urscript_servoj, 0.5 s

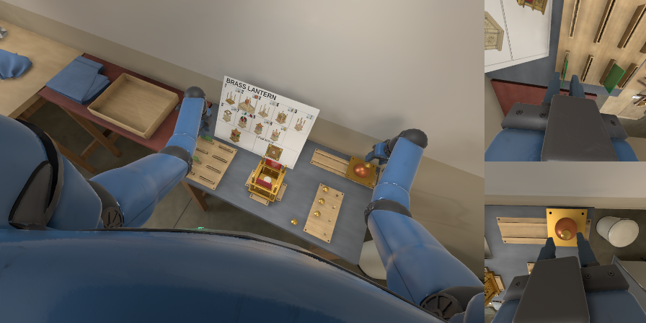R joints 21 31 56 4 -76 -22, 627 -406 129, 20 0 -98, 0 -100 1, 44. L joints 13 31 51 0 -82 -114, 598 331 98, 0 0 -100, -98 20 0, 22. Torso joints 807. Base. Camera 91 16 932, 43 12 -89, 26 -97 0
servoj([0.3613, 0.5483, 0.9732, 0.0704, -1.3272, -0.3772]) # right
rq_move(136) # right
servoj([0.2190, 0.5465, 0.8920, -0.0006, -1.4367, -1.9890]) # left
rq_move(195) # left
set_torso([0.807])
set_base([0.000, 0.000, 0.0000])

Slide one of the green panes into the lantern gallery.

servoj([0.3610, 0.5491, 0.9718, 0.0702, -1.3266, -0.3769]) # right
servoj([0.2187, 0.5693, 0.8015, -0.0008, -1.3688, -1.9884]) # left
set_base([0.000, 0.000, 0.0001])
